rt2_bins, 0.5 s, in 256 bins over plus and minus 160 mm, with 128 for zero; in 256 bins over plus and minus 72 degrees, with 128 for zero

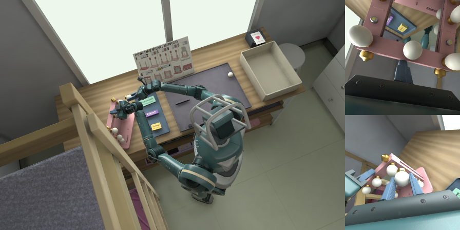R 672 -120 253, 73 52 -44, 27 -81 -52, 35. L 711 30 286, 81 29 -51, -35 94 -3, 0. Base. Camera -21 467 1800, 22 -35 -91, -90 -43 -6

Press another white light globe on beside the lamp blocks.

0 130 130 129 128 127 128 253 128 128 128 128 128 128 254 128 128 128
